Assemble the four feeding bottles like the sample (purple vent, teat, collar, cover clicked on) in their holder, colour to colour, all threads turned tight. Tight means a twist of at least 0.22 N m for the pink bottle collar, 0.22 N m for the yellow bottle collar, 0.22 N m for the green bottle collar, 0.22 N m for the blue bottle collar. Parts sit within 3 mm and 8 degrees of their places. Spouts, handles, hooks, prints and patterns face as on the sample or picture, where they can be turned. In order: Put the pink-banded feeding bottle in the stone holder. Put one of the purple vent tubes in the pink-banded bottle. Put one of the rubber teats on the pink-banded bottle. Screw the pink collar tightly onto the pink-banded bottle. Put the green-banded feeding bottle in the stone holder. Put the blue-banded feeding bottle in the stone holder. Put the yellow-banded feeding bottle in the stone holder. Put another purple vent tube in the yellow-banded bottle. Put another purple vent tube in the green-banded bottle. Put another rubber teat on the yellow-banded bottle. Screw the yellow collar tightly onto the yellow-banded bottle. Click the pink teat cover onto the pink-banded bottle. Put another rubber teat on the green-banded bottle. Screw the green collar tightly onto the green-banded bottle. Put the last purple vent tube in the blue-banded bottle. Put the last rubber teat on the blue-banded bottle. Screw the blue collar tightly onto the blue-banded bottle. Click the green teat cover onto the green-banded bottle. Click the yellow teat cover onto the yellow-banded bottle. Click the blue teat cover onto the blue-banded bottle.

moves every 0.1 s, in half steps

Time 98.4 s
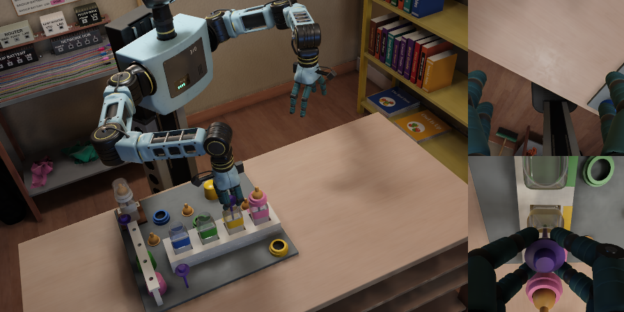C540 R469730483501600501463500593010t519486629i519512630m481513630r481485630e394683502 L534707563500600500439500421112t519566631i519434631m481434631r481566631e524666638

R500512503t500499500i500501500m500501500r500499500
R500506503t500497500i500503500m500503500r500497500
R498504504t500495500i500504500m500505500r500495500
R498506504t500490500i500512500m500510500r500490500
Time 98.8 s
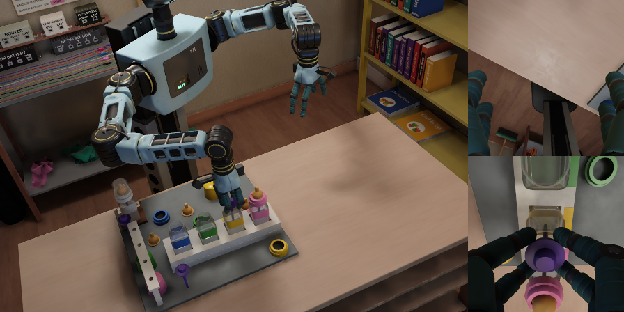C540 R469732484501600501463500593016t519483630i519515630m481517630r481482630e394684501 L534707563500600500439500421112t519566631i519434631m481434631r481566631e524666638

R498506504t500490501i500513501m500510501r500490501
R500506503t500494501i500509501m500507501r500494501
R500506503
hold
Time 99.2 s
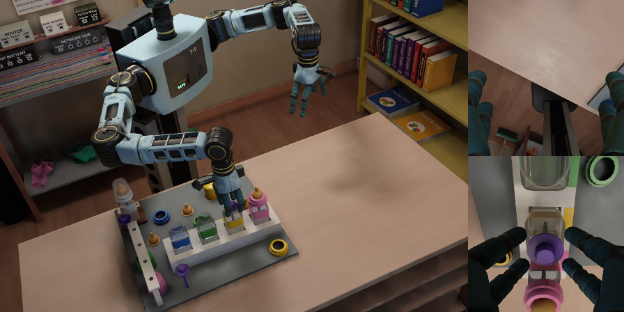C540 R469733484501600501463500593036t519474631i519526631m481525631r481474631e394684501 L534707563500600500439500421112t519566631i519434631m481434631r481566631e524666638

hold
hold
hold
R495470497m500501500
R488442489
